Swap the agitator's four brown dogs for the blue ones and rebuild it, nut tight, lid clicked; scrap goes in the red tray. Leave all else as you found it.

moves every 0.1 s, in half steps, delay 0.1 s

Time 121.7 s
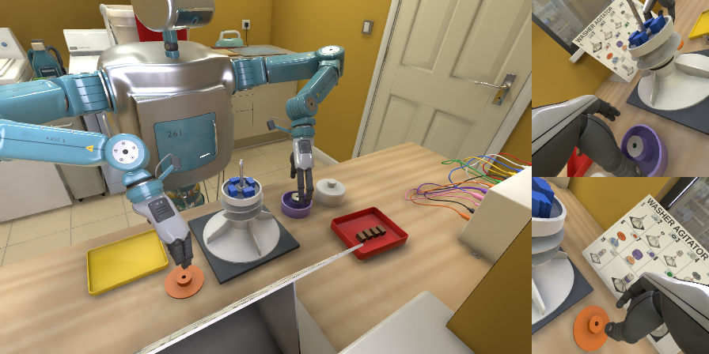C534 R456609340500600500568500427018t515524624i515569625m506543574e368545350 L524606407500600500484500599096t515512623i521394624m504394625e552539494

hold
R499504498
hold
hold
hold
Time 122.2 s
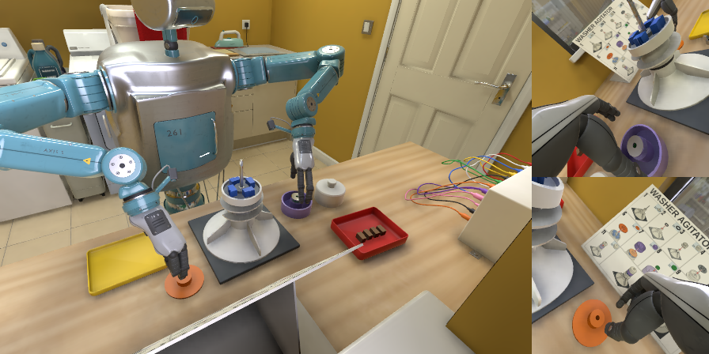C534 R455612340500600500568500427018t515524624i515569625m506543574e367546350 L524607407500600500484500599096t515512623i521394624m504394625e552539494

Ri500501500
Rt500495501i500508502m500500507
Rt500483502i501519502m499508528
Rt500471500i503528500m498535546
Rt500470498i506525498m498559543
Rt500479496i505517497m501555523
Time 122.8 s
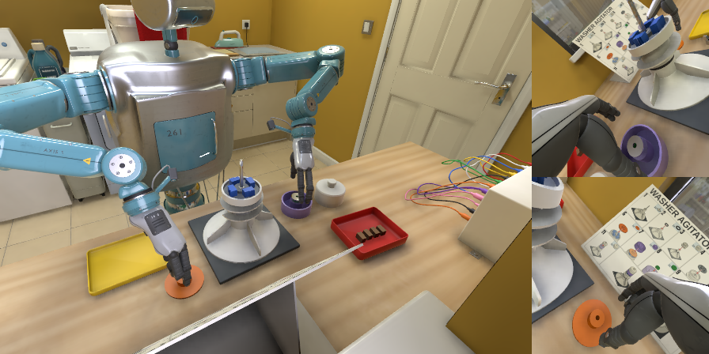C534 R455612340500600500568500427058t515503626i517593627m505560612e367546350 L524607407500600500484500599096t515512623i521394624m504394625e552539494

Ri506509498m502531505
Rm502513499
Rt500499500
hold
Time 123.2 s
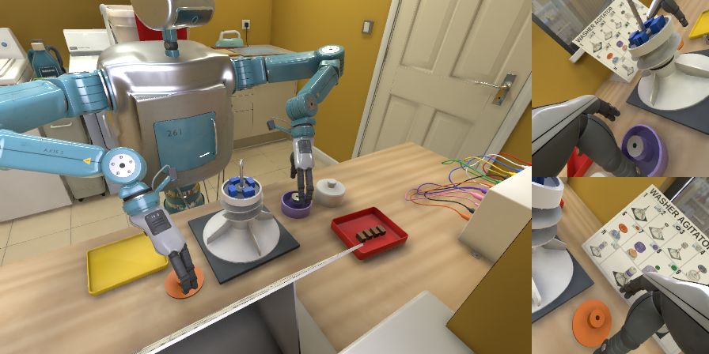C534 R455612340500600500568500427096t515488623i524606624m506605625e367546350 L524607407500600500484500599096t515512623i521394624m504394625e552539494

hold
hold
hold
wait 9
R503506500t500505501i500495501m500495500 L501510502
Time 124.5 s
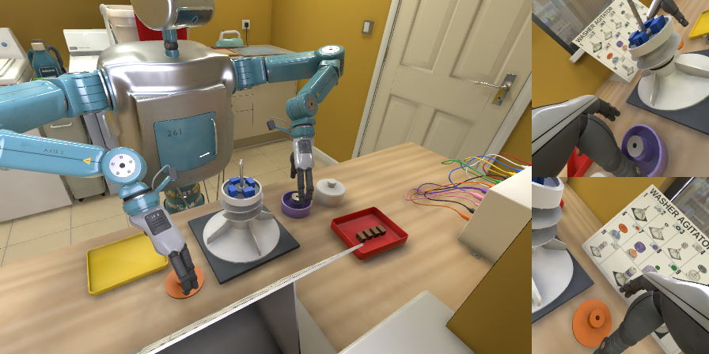C534 R455612340500600500568500427096t515488623i524606624m506606625e367546350 L524607407500600500484500599096t515512623i521394624m504394625e552539494

R505512504t500510501i500490501m500489500 L500522503
R505518506t500511501i500488501m500488500 L501536502
R505520506t500513500i500488500m500488500 L500544500
R505518506t500512500i500489500m500488500 L500546500e503518490
